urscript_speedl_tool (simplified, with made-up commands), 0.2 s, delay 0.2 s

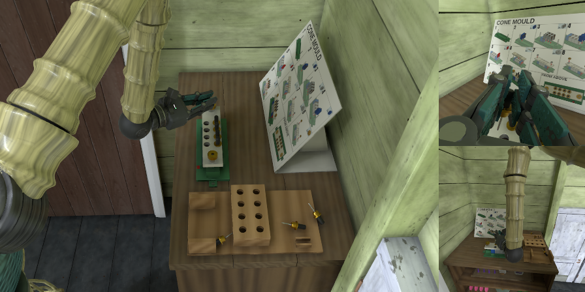R -33 846 943, 82 15 55, 48 35 -80, 12. Base. Camera 1852, 0 74 67, 100 0 0

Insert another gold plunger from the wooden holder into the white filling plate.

speedl(in_tool([-0.117, -0.013, -0.011, 0.02, 0.28, -0.44]), a=5)
rq_move(239)
set_base([0.000, 0.000, 0.00])
